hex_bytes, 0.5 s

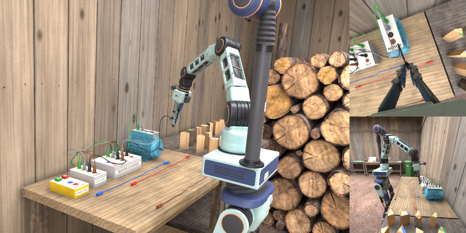R 22 402 1964, -21 97 15, 57 0 82, 13. Base. Camera 646, 1 19 98, 100 -6 0

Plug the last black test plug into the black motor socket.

BAD63388570DBEB9FCF33800800800
